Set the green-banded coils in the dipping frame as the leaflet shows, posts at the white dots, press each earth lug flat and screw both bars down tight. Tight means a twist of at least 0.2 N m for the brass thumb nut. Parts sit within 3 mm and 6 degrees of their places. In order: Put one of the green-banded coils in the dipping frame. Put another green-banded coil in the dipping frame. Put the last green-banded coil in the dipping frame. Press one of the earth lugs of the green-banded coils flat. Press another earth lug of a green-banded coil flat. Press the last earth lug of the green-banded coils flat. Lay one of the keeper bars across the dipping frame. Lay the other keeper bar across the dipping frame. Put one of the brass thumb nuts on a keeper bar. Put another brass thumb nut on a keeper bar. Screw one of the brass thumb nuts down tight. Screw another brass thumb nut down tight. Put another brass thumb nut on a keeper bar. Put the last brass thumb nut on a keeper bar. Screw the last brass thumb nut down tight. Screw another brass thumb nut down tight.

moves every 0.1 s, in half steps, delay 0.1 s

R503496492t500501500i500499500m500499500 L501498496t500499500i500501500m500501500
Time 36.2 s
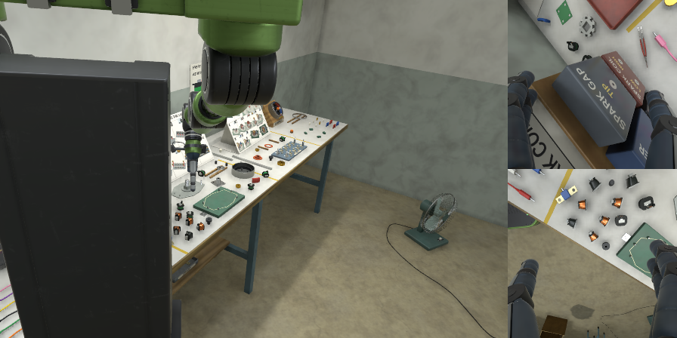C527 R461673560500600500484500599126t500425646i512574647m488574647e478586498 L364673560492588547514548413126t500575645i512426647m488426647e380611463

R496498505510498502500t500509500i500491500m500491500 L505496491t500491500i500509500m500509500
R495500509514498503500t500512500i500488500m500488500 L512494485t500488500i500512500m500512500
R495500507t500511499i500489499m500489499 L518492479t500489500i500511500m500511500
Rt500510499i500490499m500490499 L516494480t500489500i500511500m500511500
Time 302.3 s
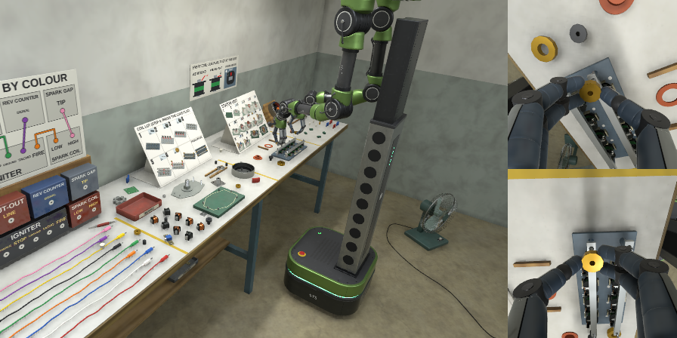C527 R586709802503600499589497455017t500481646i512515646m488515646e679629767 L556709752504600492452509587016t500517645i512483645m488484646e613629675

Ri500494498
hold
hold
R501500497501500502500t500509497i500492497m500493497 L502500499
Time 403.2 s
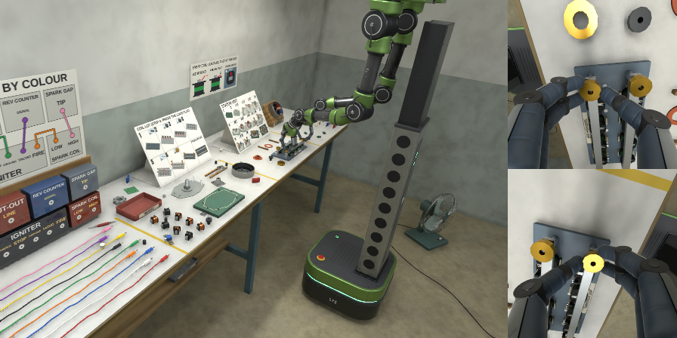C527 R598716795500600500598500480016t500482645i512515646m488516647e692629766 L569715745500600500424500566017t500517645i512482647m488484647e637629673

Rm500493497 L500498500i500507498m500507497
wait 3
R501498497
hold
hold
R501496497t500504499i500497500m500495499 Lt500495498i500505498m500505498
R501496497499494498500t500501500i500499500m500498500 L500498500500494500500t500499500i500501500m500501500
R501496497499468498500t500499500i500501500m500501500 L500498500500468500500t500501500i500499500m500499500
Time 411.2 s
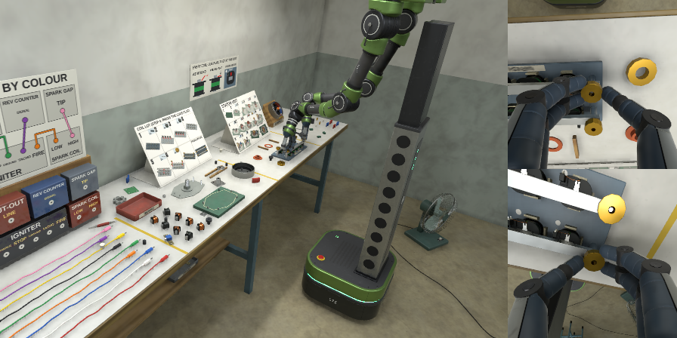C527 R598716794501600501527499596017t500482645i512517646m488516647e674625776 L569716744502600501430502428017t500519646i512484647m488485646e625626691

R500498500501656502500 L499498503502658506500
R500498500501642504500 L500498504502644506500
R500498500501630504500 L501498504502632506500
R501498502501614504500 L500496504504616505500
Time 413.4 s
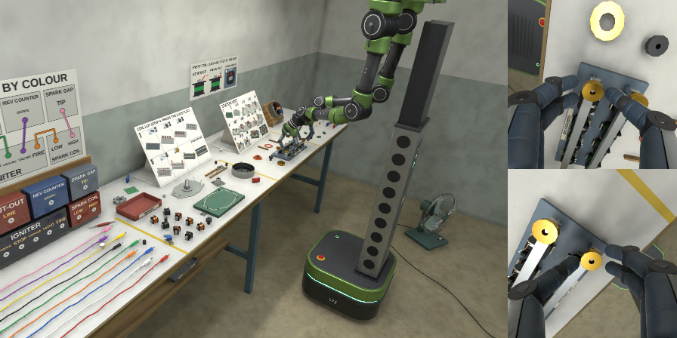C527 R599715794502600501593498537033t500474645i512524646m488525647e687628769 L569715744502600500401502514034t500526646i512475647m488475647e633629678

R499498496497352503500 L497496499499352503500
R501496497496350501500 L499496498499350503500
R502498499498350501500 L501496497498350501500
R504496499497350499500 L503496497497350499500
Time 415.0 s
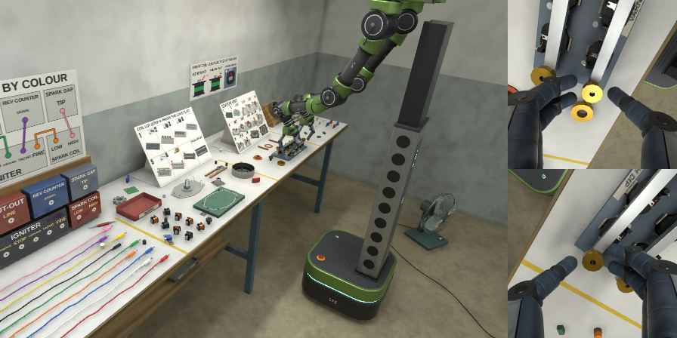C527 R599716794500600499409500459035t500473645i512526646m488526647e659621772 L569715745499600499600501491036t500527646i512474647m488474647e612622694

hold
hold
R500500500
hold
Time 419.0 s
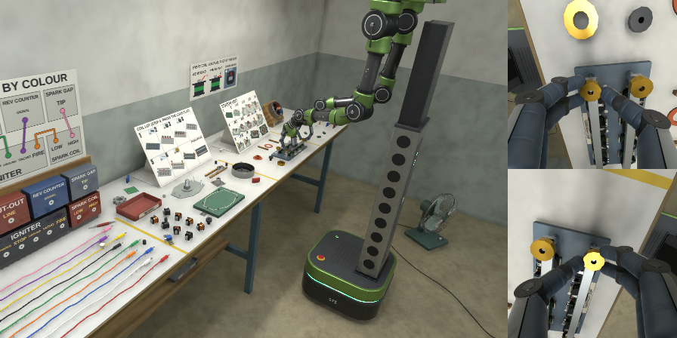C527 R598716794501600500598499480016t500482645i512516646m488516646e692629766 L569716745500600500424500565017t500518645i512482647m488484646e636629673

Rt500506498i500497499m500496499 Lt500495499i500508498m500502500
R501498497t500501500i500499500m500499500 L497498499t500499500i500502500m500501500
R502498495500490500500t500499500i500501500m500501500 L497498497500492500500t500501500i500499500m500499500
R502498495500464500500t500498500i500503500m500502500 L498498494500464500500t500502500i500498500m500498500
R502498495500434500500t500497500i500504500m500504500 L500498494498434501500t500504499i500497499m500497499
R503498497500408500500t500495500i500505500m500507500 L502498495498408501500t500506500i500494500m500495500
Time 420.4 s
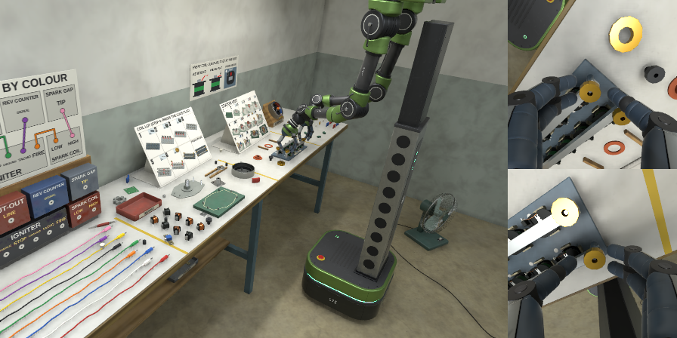C527 R598716793500600500580500560035t500473646i512525646m488525647e686628770 L569716744500600500401500488036t500527645i512474647m488475646e633629680

Rt500505500i500496500m500495500 Lt500496500i500505500m500504500
R503498501500502500500
Rt500505500i500496500m500495500 L500500500500502500500t500496500i500505500
R502498499t500505500i500496500m500495500 Lt500496500i500505500m500504500
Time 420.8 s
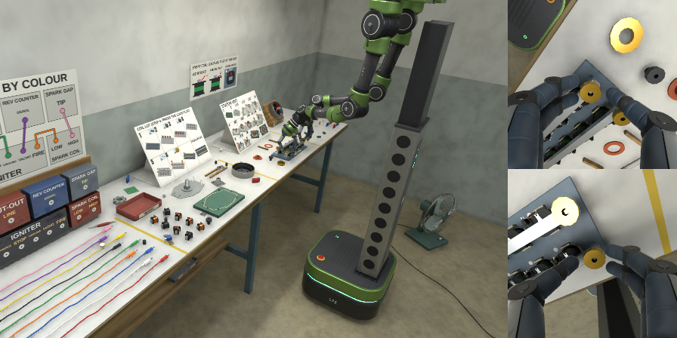C527 R598716793500600500580500560029t500476646i512523646m488522647e685628770 L569715744500600500401500488030t500524645i512477647m488477646e632629680

Rt500505500i500496500m500495500 Lt500496500i500505500
Rt500505500i500496501m500495500 Lt500496500i500505500m500504500
Rt500503500i500501500m500495500 Lt500496500i500505500m500504500
Rt500500499m500495500 L502498499t500496501i500501500m500499501
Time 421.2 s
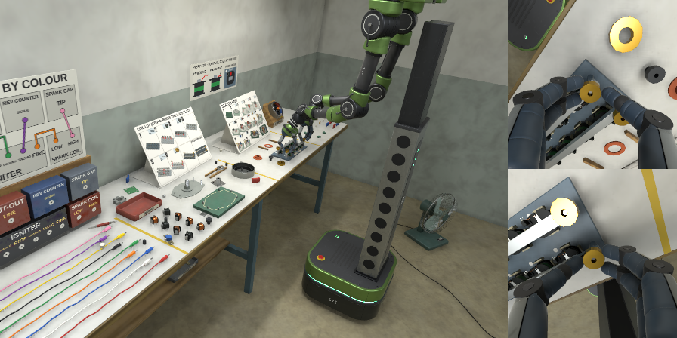C527 R598716793500600500581500559019t500481646i512519647m488517647e686628770 L569716744500600500401500489021t500519645i512482647m488481646e632629680

R502500499500506500500t500503499i500497499m500499499 L502498499500506500500t500499500i500502499m500501500
R500500500500524500500t500514495i500489497m500491496 L502500499500524500500t500489495i500510496m500509497
R499500498500546500500t500521491i500483495m500486494 L500500500500546500500t500480490i500518493m500517494
R499500498500562500500m500486494 L500500500500562500500t500475486i500522490m500520491
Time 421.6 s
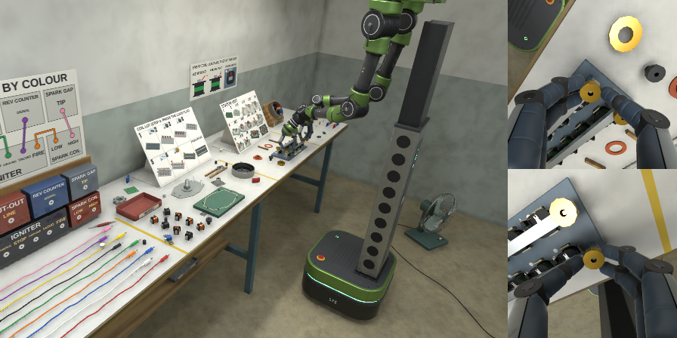C527 R598716793500600500583500556017t500483645i512519646m488515646e686628770 L569716744500600500400500492018t500517645i512483647m488482646e633629680

R502500499500572500500m500486494 L500498500500572500500t500476488m500519492
R502500499502576499500t500520491i500483494m500486494 L500498500502574499500t500476488i500522491m500519492
R502500499502576499500t500522489i500481492m500484493 L501498502503576501500
R502498499503578501500t500525488i500480492m500482493 L500498500503576501500
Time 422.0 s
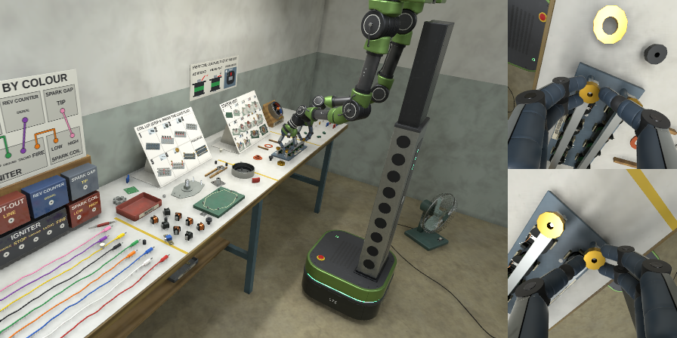C527 R598716794501600500597499525014t500484645i512518646m488513646e689629768 L568716744501600499404501527014t500516644i512485646m488484646e635629676

R502498499501572502500t500525487i500479491m500482492 L500498500501572502500
R502498499501552502500 L500498500501554502500
hold
R502498499501514502500
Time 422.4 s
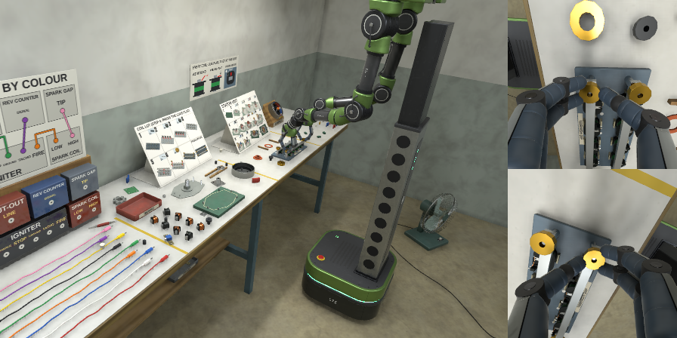C527 R598716794501600500599499488014t500484645i512518646m488513646e692629766 L568716744501600500420501560014t500516644i512485646m488483646e636629674

L500498500501506502500
Ri500477490m500489495
hold
Rt500518492i500483494m500493497 Lt500483492i500515494m500515494
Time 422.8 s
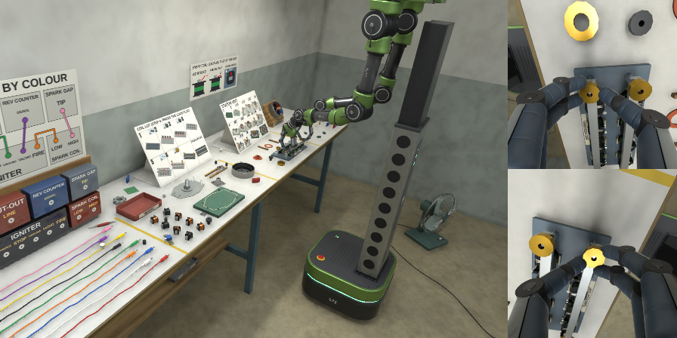C527 R598716793500600500598500482011t500485644i512519646m488508644e692629766 L568716744501600500423500564014t500515644i512485646m488483646e636629674

R504498505t500505498i500495498m500498499 L500496500t500495498i500504499m500504499
R505496507500492500500t500499500i500501500m500501500 L502496499500494500500t500501500i500499500m500499500
R505496507500466500500t500498500i500502500m500502500 L502496499500466500500t500502500i500498500m500498500
R504496505500436500500t500497500i500503500m500503500 L504496499498436501500t500503500i500498500m500498500
R504496505500408500500t500497500i500504500m500505500 L504496499498410501500t500504500i500495500m500497500
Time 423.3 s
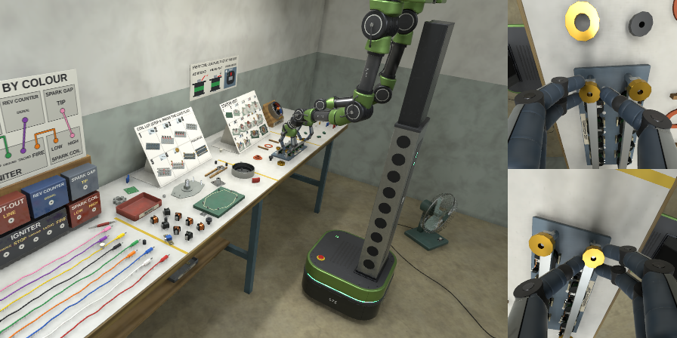C527 R598716793501600500599499486016t500482645i512520647m488510644e692629766 L568716744501600500421500561019t500518644i512483647m488481646e636629674

R503498503500384500500t500492500i500506500m500514501 L504498499499388503500t500508501i500491500m500494500
R501498502499378503500t500491500i500503500m500516501 L500498500499380503500t500509501i500493500
R497498499497406503500m500513501 L498498501501408504500t500505501
R497498497497444503500t500498500m500505501 L497498499501444504500
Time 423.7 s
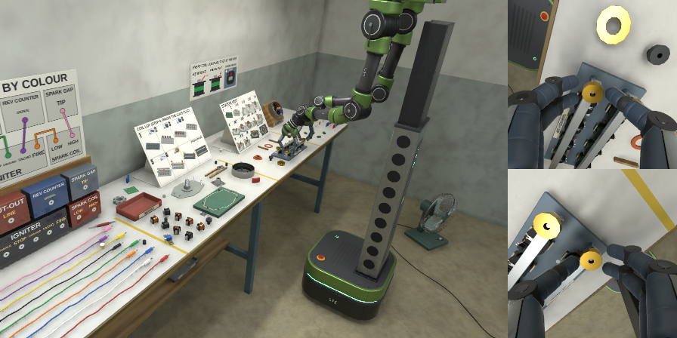C527 R599716794502600501592498538032t500474645i512525647m488522645e688629768 L569716744501600500401501512033t500526645i512475647m488476646e634629677

Rt500501500m500500501
hold
hold
hold
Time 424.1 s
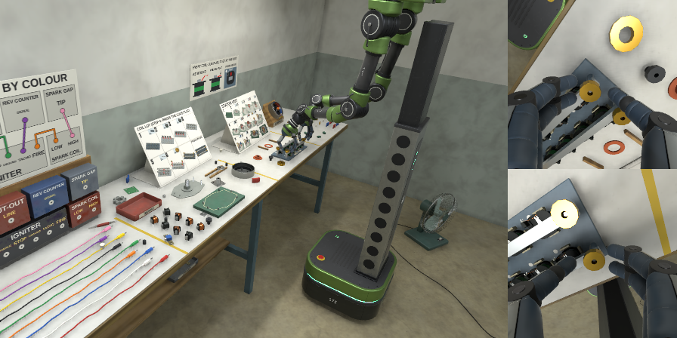C527 R598716794500600500581500559036t500473645i512526647m488527646e685628770 L568716744500600501401500488036t500527646i512474647m488474646e633629680

Rt500504501i500495500m500495500 Lt500495500i500505500m500505500
R500498500500502500500 L501500502500502500500
Rt500504500i500495500m500495500 Lt500495500i500505500m500505500
R502498499t500506500i500495500m500495500 L502498499t500495500i500505500m500505500
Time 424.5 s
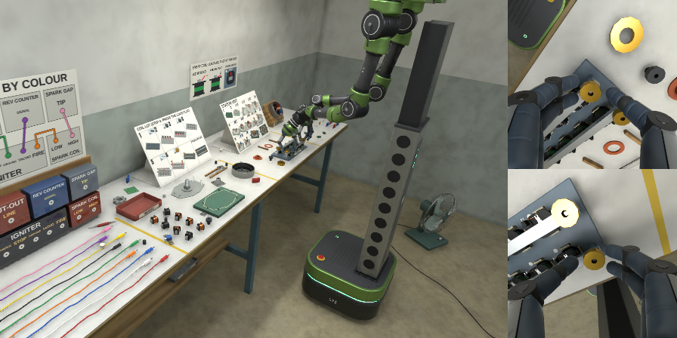C527 R598716794501600500581500559029t500476646i512522647m488522647e685628770 L568716744500600500401500488028t500523646i512478647m488478646e632629680

Rt500506500i500495500m500495500 Lt500495500i500505500m500505500
Rt500505500i500495500m500495500 Lt500495500i500505500m500505500
Rt500505500i500501500m500495500 Lt500495500i500505500m500505500
R502500499500504500500t500501500i500501500m500495500 L501500497500504500500t500495498i500504499m500504499
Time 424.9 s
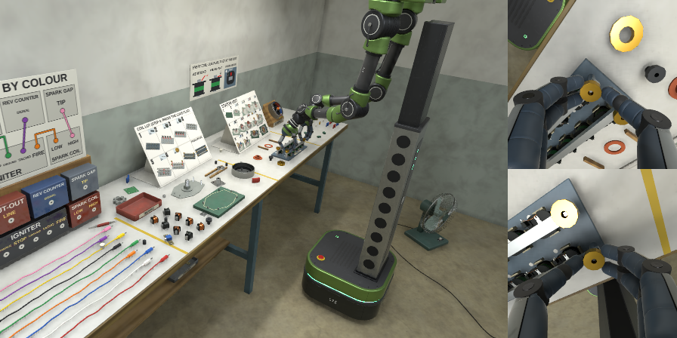C527 R598716794500600500581500559019t500481646i512518647m488517647e685628770 L569715744500600501401500489019t500519646i512482647m488482647e633629680

R499500498500520500500t500506498i500494498m500496499 L499500498500520500500t500485493i500511495m500511495
R500500500500540500500t500516493i500486495m500489495 L500500500500540500500t500476488i500519492m500518492
R500500500500558500500t500520490i500483494m500485493 L500500500500558500500t500474487i500521491m500520491
R500500500501564502500t500519491 L500498500500564500500t500475487m500520491
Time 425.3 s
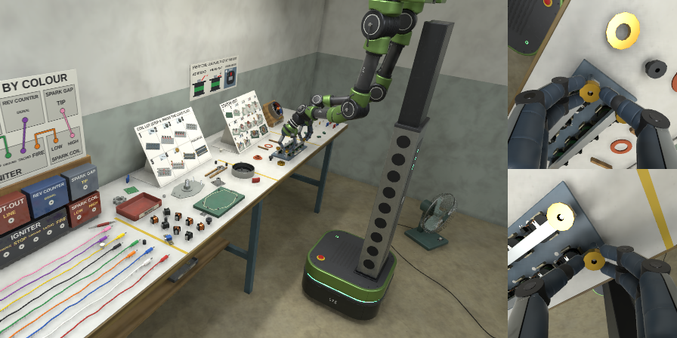C527 R598716794501600500587499549016t500483645i512517646m488516646e686628770 L568716744500600500400500501015t500516645i512483646m488484646e633629679

R500498500501548502500t500521490i500483493m500484493 L500498500501550502500
R502498499501530502500t500523489i500481493m500483493
Rt500525487i500479491m500480491 Li500521491
R503498497i500480492m500479491
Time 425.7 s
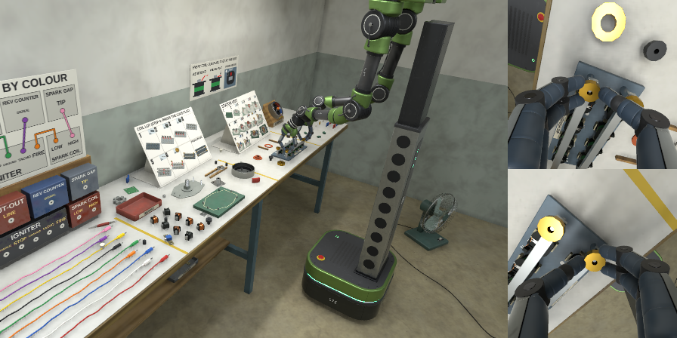C527 R598716794500600500596500526015t500484645i512516646m488516646e689629768 L568716745500600500403500525015t500515644i512483647m488485646e635629676

Ri500481492
Li500523490m500518492
R502498495500502500500 L500498496500502500500
R503498497500514500500 L500498496500514500500
R503498497500528500500 L501498497500530500500
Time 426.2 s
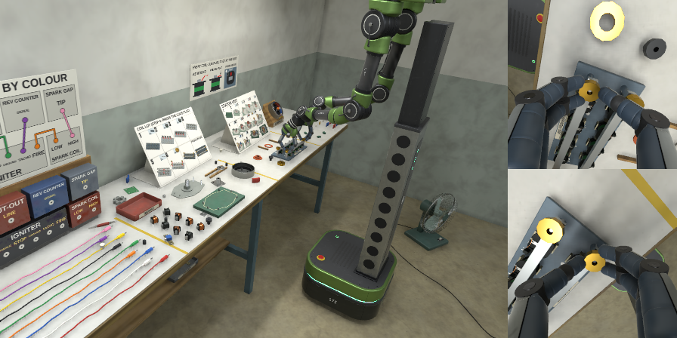C527 R598716794500600500597500525014t500484644i512515646m488516646e690629768 L568716745500600500404500526014t500515644i512483647m488485646e635629676

R503498497500540500500 L501498497500542500500
R502498495500544500500 L500498496500544500500
R502498495500534500500 L499498496501534502500
R502498495500522500500 Lt500477489i500525489m500516494
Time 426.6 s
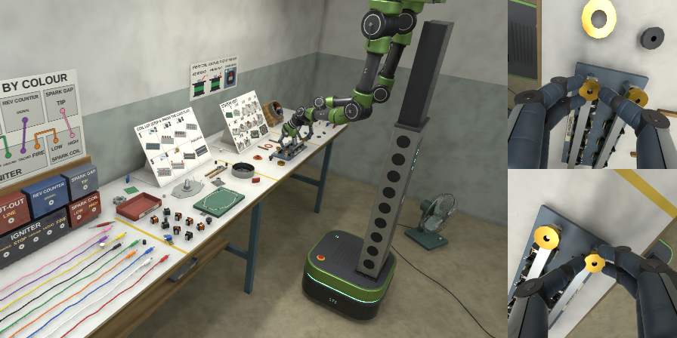C527 R598716795500600500600500506014t500484644i512514646m488517646e691629767 L569716745501600500411501545014t500515644i512482647m488487645e636629674

Ri500483493m500477490
hold
hold
hold
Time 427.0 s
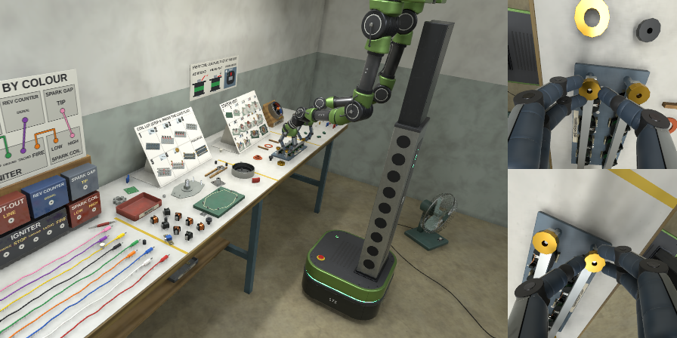C527 R598716795500600500600500500015t500484645i512515646m488517646e691629767 L569716745500600500413500549014t500515644i512481647m488487646e636629674

Rt500519492i500487495m500482493 L497498493t500482492i500520492m500512495
R503498492500494500500t500507497i500495498m500494498 L497496493498496501500t500494498i500507498m500504499
R503496492499466498500t500499500i500501500m500501500 L498496490498466501500t500501500i500499500m500499500
R503496492499432498500t500498500i500502500m500502500 L500496489498432501500t500502500i500498500m500498500
R504498494500402500500t500498500i500503500m500503500 L500498489500404500500t500503500i500497500m500497500
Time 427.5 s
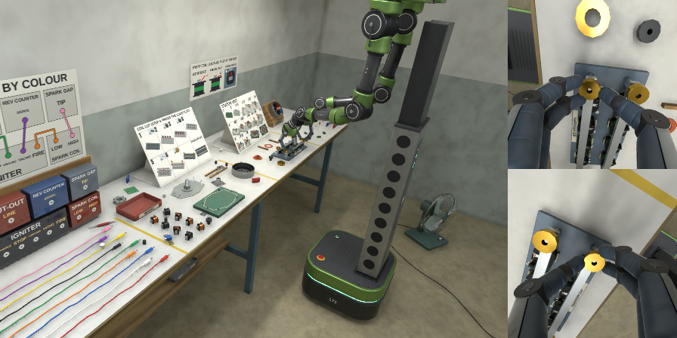C527 R598716794501600500600499508018t500481645i512516647m488518647e690629767 L569715745500600500409500542018t500517644i512480647m488485646e635629675

R502500495498392501500t500497500i500504500m500505500 L501500491500394500500t500503500i500496500m500497500
R500498496497416503500t500493500i500509500m500507500 L500500494501416502500t500508500i500495500m500490500
Rt500493500i500507500 Lt500508500m500489499
Rt500496500 L500498500499478503500t500505501m500491500
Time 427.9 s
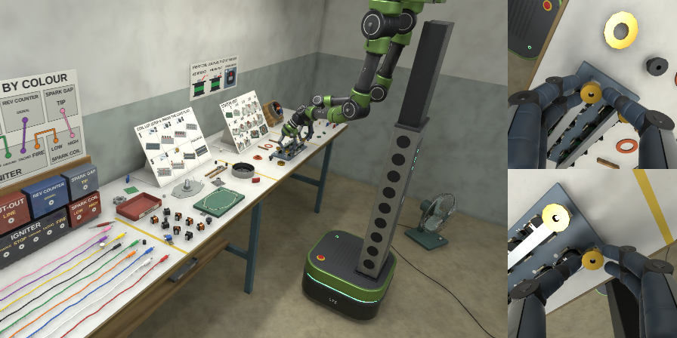C527 R598716794501600501585499552027t500477645i512521647m488522647e686628769 L569716744501600500400501498026t500522645i512476647m488480647e633629678

L502498499m500497500
Lm500501500
hold
Lm500501500
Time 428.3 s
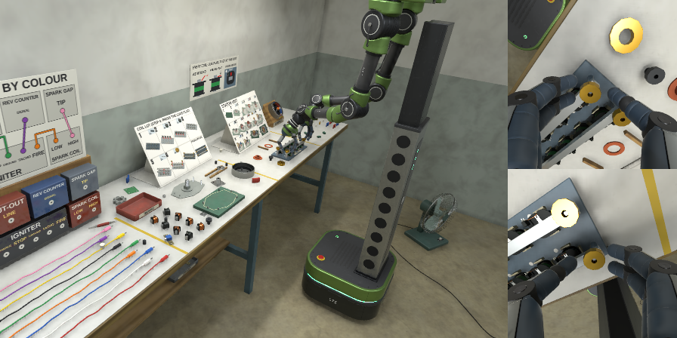C527 R598716794500600500580500559035t500473645i512526647m488526647e685628770 L569716744500600500401500488036t500527646i512474647m488473646e632629680

hold
R502500499
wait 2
Rt500504500i500495500m500495500 Lt500495500i500506500m500504501
L502498499500502500500
R502498499502502499500t500504500i500495500m500495500 Lt500495500i500506499m500505500
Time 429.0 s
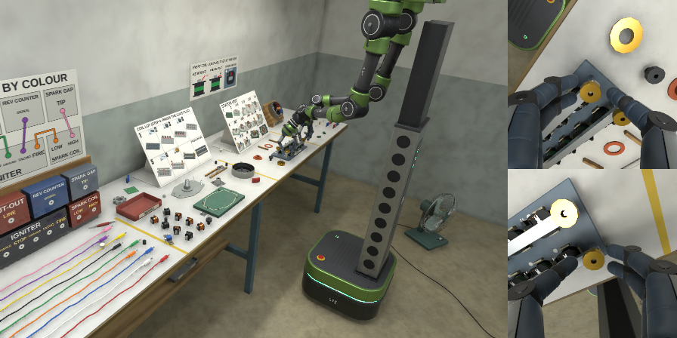C527 R598716794500600500581500559031t500475645i512524647m488524647e685628770 L569715744500600500401500488031t500524646i512477647m488475647e632629680

Rt500504500i500495500m500495500 Lt500495500i500506500m500506500
Rt500504500i500495500m500495500 Lt500495500i500506500m500506500
R500500500500500500500t500504500i500495500m500495500 Lt500495500i500505500m500506500
Rt500504500i500495500m500495500 Lt500499500i500501500m500506500
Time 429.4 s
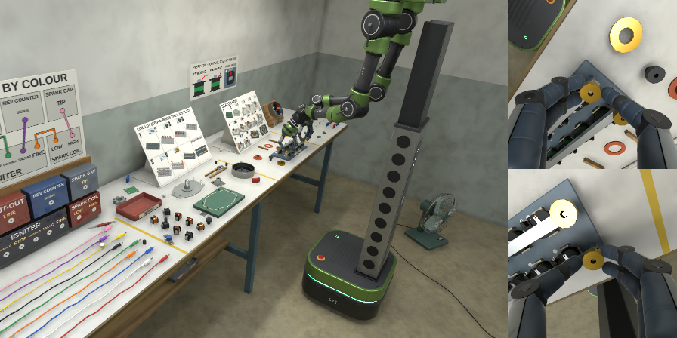C527 R598716794501600500581499559021t500480645i512518647m488518647e685628770 L569715744500600500401500489020t500519646i512483647m488481647e632629680

R500500500500502500500t500499500i500500499m500495500 L502500499500502500500t500490496i500508497m500508497
R500500500500518500500t500504498i500495498m500496498 L499500498500518500500t500480490i500516493m500515493
R499500498500534500500t500515494i500487495m500489495 L499500498500534500500t500473485i500522490m500521490
R499500498500550500500t500524489i500481493m500483492 L500500500500550500500t500474487
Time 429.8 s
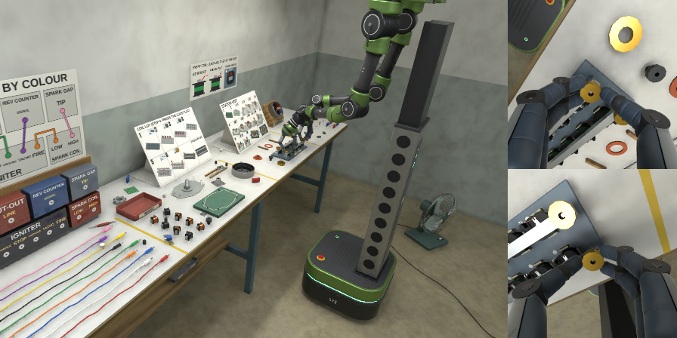C527 R598716794501600500583499555018t500481645i512517646m488515647e685628770 L569716744500600500400500493016t500517645i512485646m488483646e633629680

R499498498501558502500t500518493i500486495m500486495 L500498500501558502500t500476488
R502498499501560502500t500518492i500484494m500485494 L500498500501560502500
R500498500501562502500t500520491i500482493m500483493 L500498500501562502500
R502498499501562502500t500523489i500480492m500481492 L500498500501562502500
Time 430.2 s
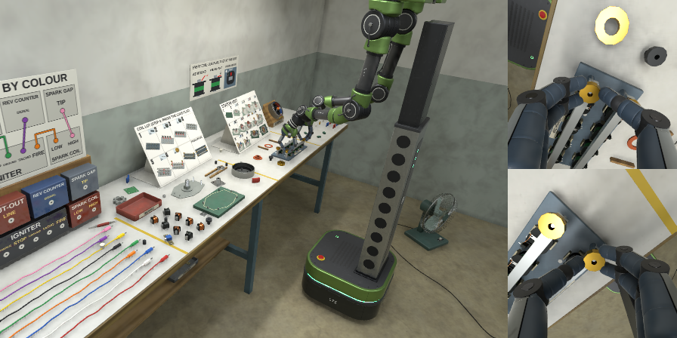C527 R598716794501600500596499529015t500483644i512516646m488515646e689629768 L568716744500600500402500522014t500516644i512485646m488484646e634629677

R501498497501560502500t500524488m500479490 L498498501503560501500
R500498496501544502500m500478490 L498498501503546501500
Ri500484493m500477490
R502498493
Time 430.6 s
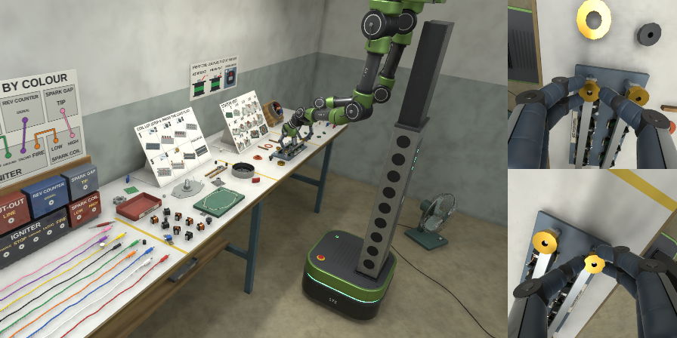C527 R598716795500600500600500501014t500483644i512513646m488517647e691629767 L568716745500600500413500549014t500515644i512483647m488485646e636629674

Li500524490
hold
Ri500486494m500475489
Rt500518492i500489495m500481492 Lt500483492i500519492m500514494
Rt500506498i500496499m500493498 Lt500494498i500507498m500505498
R503496492499502498500t500499500i500501500m500501500 L498496494t500501500i500499500m500499500
R503492492t500498500i500501500m500502500 L498492494t500502500i500498500m500498500
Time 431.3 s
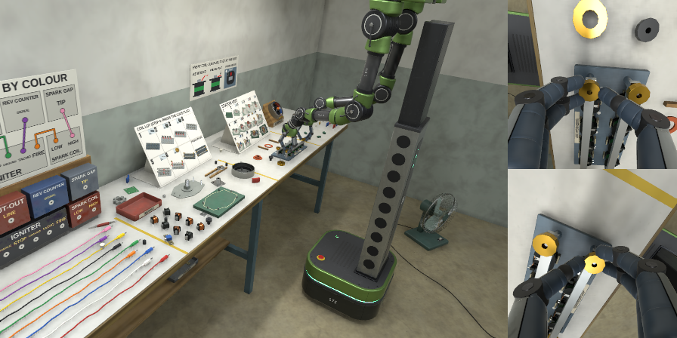C527 R598716795500600500600500498015t500483644i512513646m488518647e691629767 L568716745500600500414500552015t500515644i512482647m488484646e636629674

R502486493t500497500i500502499m500503500 L500486494t500503500i500498500m500497500
R502468495t500497500i500503499m500504500 L500474494t500504500i500497500m500497500
R503452497t500487500i500515499m500511499 L500458494t500513501i500489500m500488500
R519434504500504500500t500481501i500525500m500517500 L503442486500496500500t500519501i500483499m500480499
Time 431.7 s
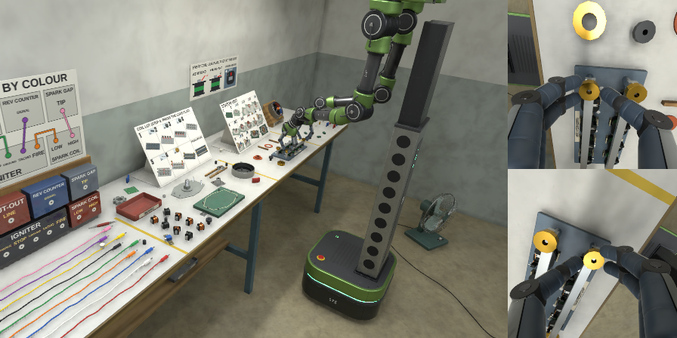C527 R598713794501600500600499497024t500478645i512518646m488522647e693629766 L568713744500600501415499552025t500520644i512478647m488479647e637629673

R537424513500506500500t500486501i500518501m500514500 L507428474500492500500t500516501m500484500
R573422528500512500500 L511424446498482501500m500492499
R604424537500518500500t500498500i500501500 L515424417497474499500t500504500i500497500m500498500
R635430549500524500500t500499500 L519428383499464498500
